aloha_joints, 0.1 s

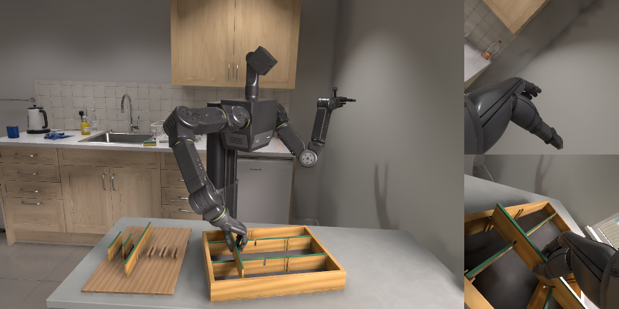R joints 32 98 -76 79 -21 50 68, 318 -560 68, 3 -1 -100, 62 79 1, 2, tips 13 31 105, 18 46 106, 3 45 104, -11 41 103, -23 41 91. L joints 39 -4 21 138 118 72 -92, 398 476 482, 77 63 3, 63 -77 0, 81, tips 13 10 103, 18 -89 104, 3 -90 105, -11 -90 102, -24 -88 86. Torso joints 800. Base. Camera 749 -1287 578, -51 82 -24, 85 53 3
[0.688, -0.069, 0.372, 2.403, 2.058, 1.249, -1.600, 1.00, 0.013, 0.010, 0.103, 0.018, -0.089, 0.104, 0.003, -0.090, 0.105, -0.011, -0.090, 0.102, -0.024, -0.088, 0.086, 0.552, 1.714, -1.322, 1.376, -0.360, 0.881, 1.193, 0.02, 0.013, 0.031, 0.105, 0.018, 0.046, 0.106, 0.003, 0.045, 0.104, -0.011, 0.041, 0.103, -0.023, 0.041, 0.091, 0.800, 0.000, 0.000, 0.000]

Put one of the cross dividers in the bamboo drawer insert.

[0.688, -0.069, 0.372, 2.403, 2.058, 1.249, -1.600, 1.00, 0.013, 0.010, 0.103, 0.018, -0.089, 0.104, 0.003, -0.090, 0.105, -0.011, -0.090, 0.102, -0.024, -0.088, 0.086, 0.541, 1.674, -1.344, 1.342, -0.340, 0.859, 1.155, 0.00, 0.012, 0.039, 0.102, 0.017, 0.040, 0.105, 0.003, 0.044, 0.104, -0.010, 0.039, 0.102, -0.023, 0.041, 0.091, 0.800, 0.000, 0.000, 0.000]
